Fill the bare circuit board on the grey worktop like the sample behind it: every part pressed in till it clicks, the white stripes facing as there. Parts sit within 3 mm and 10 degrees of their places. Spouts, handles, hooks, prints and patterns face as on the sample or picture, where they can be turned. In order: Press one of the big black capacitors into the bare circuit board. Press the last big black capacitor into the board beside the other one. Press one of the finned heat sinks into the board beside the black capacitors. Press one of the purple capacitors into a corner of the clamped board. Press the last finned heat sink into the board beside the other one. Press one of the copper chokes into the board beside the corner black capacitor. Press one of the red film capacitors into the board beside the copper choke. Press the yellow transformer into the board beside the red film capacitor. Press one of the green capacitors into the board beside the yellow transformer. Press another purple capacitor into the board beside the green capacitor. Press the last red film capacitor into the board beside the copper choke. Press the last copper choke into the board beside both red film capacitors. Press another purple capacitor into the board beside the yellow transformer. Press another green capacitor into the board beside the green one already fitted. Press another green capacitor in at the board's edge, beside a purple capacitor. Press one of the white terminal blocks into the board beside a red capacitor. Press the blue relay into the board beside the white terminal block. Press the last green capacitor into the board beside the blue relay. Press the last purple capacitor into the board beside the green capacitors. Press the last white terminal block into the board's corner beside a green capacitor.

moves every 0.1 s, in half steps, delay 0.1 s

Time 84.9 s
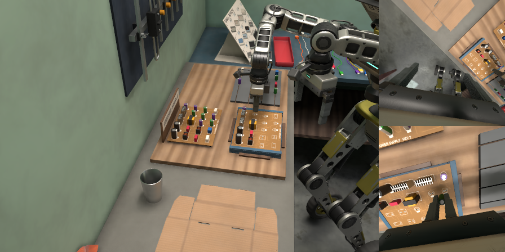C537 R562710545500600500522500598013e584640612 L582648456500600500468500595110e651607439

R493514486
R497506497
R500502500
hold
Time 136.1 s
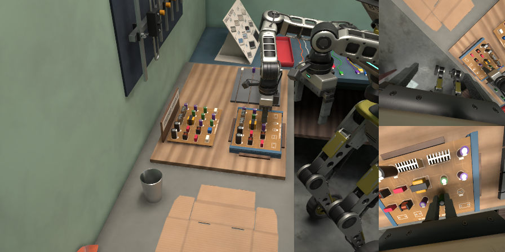C537 R570714534500600500523500597013e582642604 L582648456500600500468500595110e651607438

R501502498
R503502499
R503502499
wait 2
R500506500
R500510500
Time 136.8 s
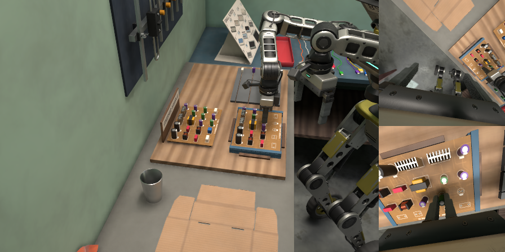C537 R570714534500600500523500597013e582642604 L582648456500600500468500595110e651607438

R500512500
R502514501
R502516501
R502518501
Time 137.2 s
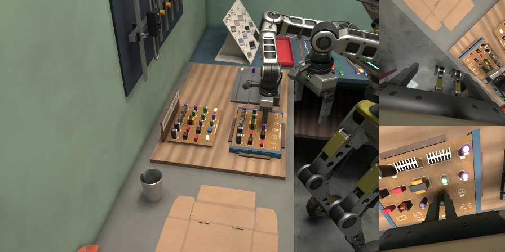C537 R570715534499600499523501597013e582643603 L583648456500600500468500595110e651607438

R502520501
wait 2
R502510501
R502500501
R502494501
R502492501
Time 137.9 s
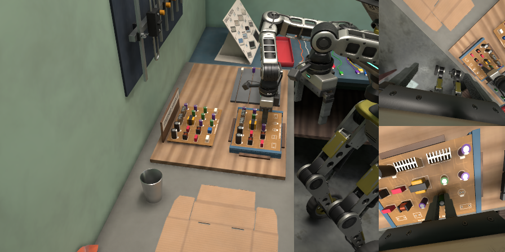C537 R570715534500600500523501597013e582643604 L582649456500600500468500595110e651607438

R502494501
hold
hold
hold
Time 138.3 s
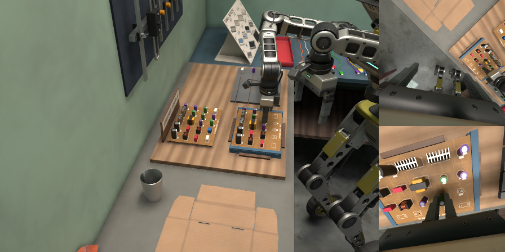C537 R570714534500600500523500597013e582642604 L582648456500600500468500595110e651607438

R498502499500494500500
R498502499500488500500
R498502499
hold
hold
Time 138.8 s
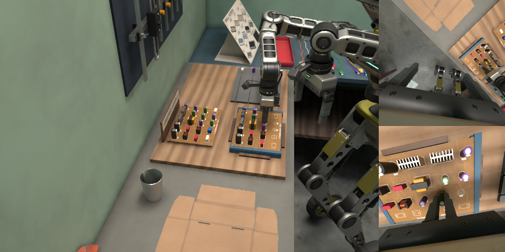C537 R570714534500600500517500598013e582643604 L582648456500600500468500595110e651607438

hold
R500504500
R500508500
R500512500
R499514502
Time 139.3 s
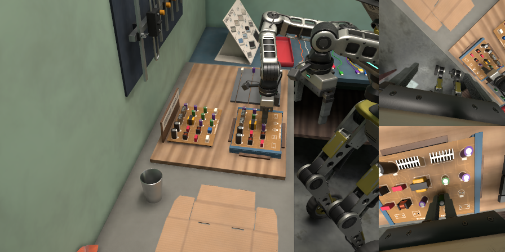C537 R570715534500600500517500598013e582643604 L582648456500600500468500595110e651607438

R499518502
R499520502
hold
hold
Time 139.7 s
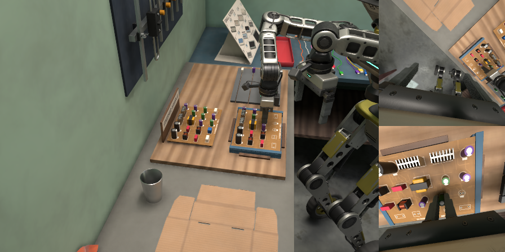C537 R570715534500600499517501598013e582643604 L583648456500600500468500595110e651607438

R499512502e500498496
R499502502
R499496502
R499492502
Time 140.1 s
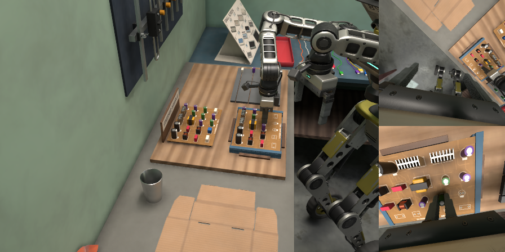C537 R570715534500600500517500598013e582642603 L582649456500600500468500595110e651608438

R499494502
hold
hold
hold
R500504500500510500500
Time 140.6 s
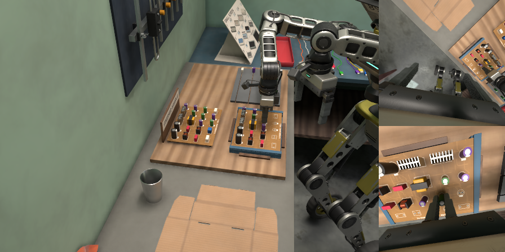C537 R570714534500600500517500598013e582642604 L582648456500600500468500595110e651607439

R500510500500520500500
R500514500500516500500
R499512502
R499516502
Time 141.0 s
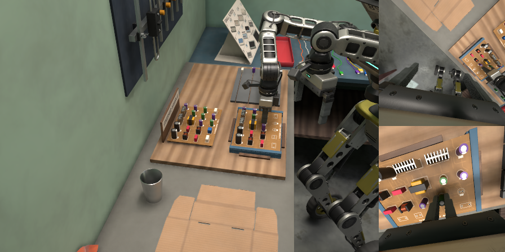C537 R570715534500600499526501596013e582642603 L583648456500600500468500595110e651607439

R499518502
R499518502
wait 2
R499510502
R499502502
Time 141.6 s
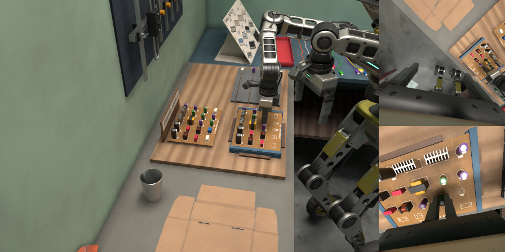C537 R570715534500600499527501596013e582643603 L583648456500600500468500595110e651607438

R499496502
R499492502
R499494502
hold
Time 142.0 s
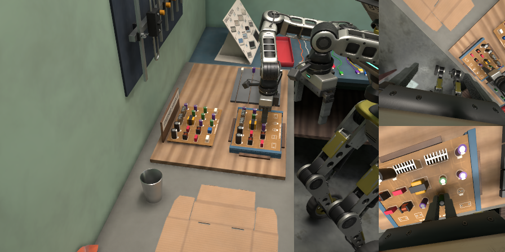C537 R570714534500600500527500596013e582642604 L582648456500600500468500595110e651607438

hold
hold
R501500498500496500500
R501502498500490500500
hold
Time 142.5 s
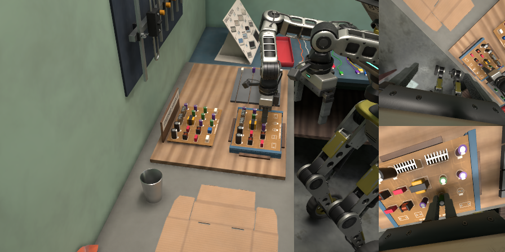C537 R570714534500600500525500597013e582642604 L582648456500600500468500595110e651607439

hold
hold
R501502498
hold
hold
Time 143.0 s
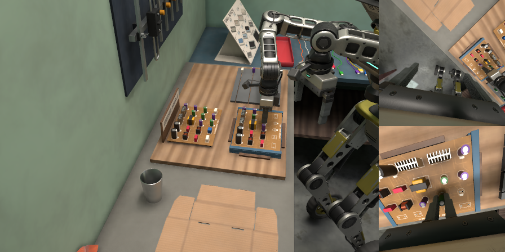C537 R570714534500600500522500597013e582642604 L582648456500600500468500595110e651607439

hold
R500504500
R500508500
R500512500
R500514500
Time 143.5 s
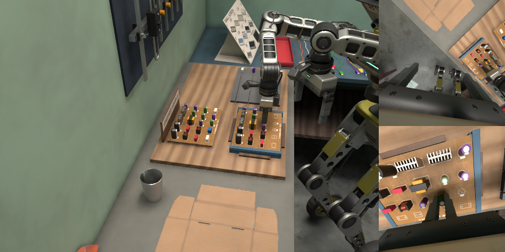C537 R570715534500600499523501597013e582643603 L582648456500600500468500595110e651607439

R500516500
R499520502
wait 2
R499512502
R499502502
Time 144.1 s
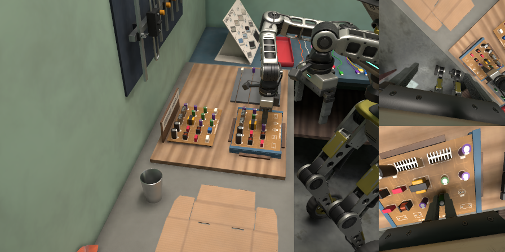C537 R570715534500600500523501597013e582643603 L583648456500600500468500595110e651607438

R499496502
R501492503
hold
R500496500
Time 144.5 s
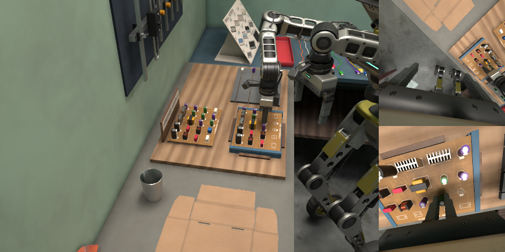C537 R570714534500600500523500597013e582643604 L582648456500600500468500595110e651607438

hold
hold
R500502500
R500504500
hold
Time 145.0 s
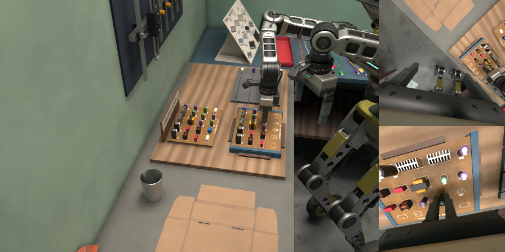C537 R570714534500600500523500597013e582642604 L582648456500600500468500595110e651607439

hold
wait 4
R501504503
R501510503
R500512500
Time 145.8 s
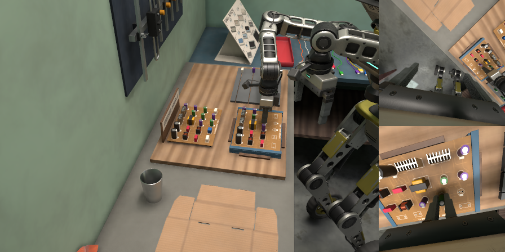C537 R570714534500600500523500597013e582643604 L582648456500600500468500595110e651607439

R500514500
R500516500
R500518500
R499520502
hold
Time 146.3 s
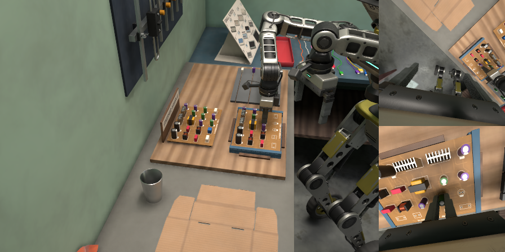C537 R570715534499600499523501597013e582643604 L583648456500600500468500595110e651607438

hold
R501510503
R501500503
R501494503
R501492503e502488501
R500494500
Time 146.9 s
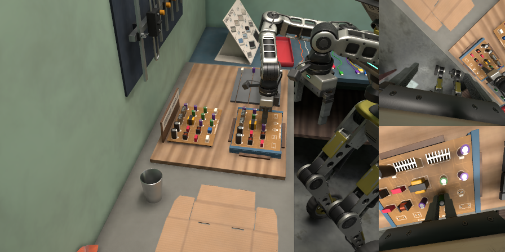C537 R570714535500600500523500597013e582642604 L582649456500600500468500595110e651607438

hold
hold
hold
hold
R500502500500496500500
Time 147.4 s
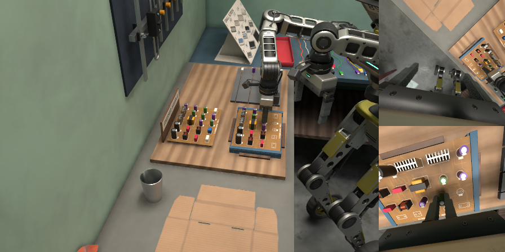C537 R570714535500600500523500597013e582642604 L582648456500600500468500595110e651607439

R500506500500494500500
R500510500
R500510500
R500512500500498500500
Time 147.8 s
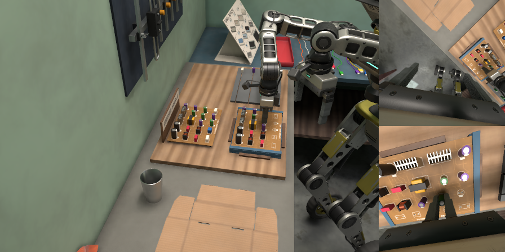C537 R570715535500600500520501598013e582642604 L582648456500600500468500595110e651607439

R500514500
hold
hold
R500512500501496498500
R500512500501494498500
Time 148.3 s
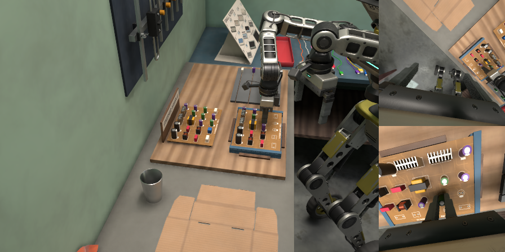C537 R570715534500600499519501598013e582642604 L583648456500600500468500595110e651607438

R500512500500494500500
R500512500500494500500
hold
hold
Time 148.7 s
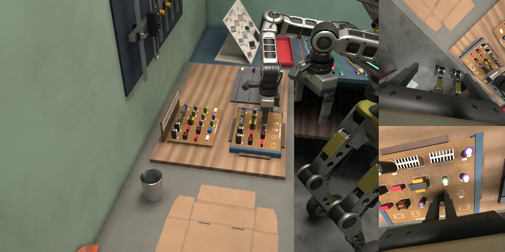C537 R570715534500600500516500599013e582643604 L583648456500600500468500595110e651607438

R500512500500504500500
R500512500500508500500
R500512500500510500500
R500512500501510498500
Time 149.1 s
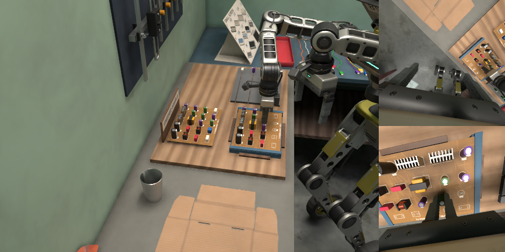C537 R570715534500600500518500598013e582643603 L583648456500600500468500595110e651607438

R500512500501510498500
R500512500500508500500
R500512500500506500500
hold
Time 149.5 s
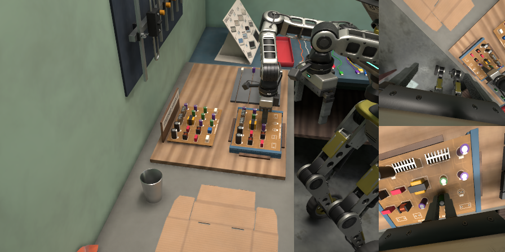C537 R570715534500600500524500597013e582643603 L583648456500600500468500595110e651607438

hold
R500512500500494500500
R500512500500488500500
R500514500
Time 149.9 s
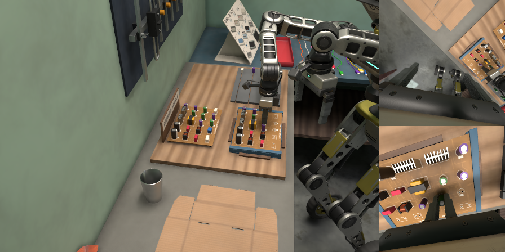C537 R570715534500600500524500597013e582643603 L583648456500600500468500595110e651607439

R500516500498500499500
hold
hold
R500518500501504498500
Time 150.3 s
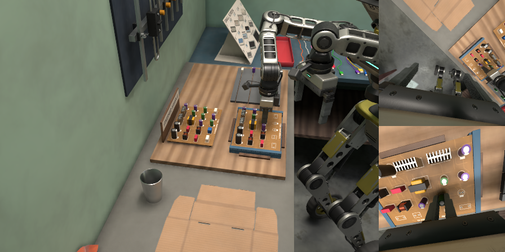C537 R570715534499600499522501598013e582643604 L583648456500600500468500595110e651607439

R500522500501506498500
R500524500501500498500
R500528500500492500500
R499526502500496500500
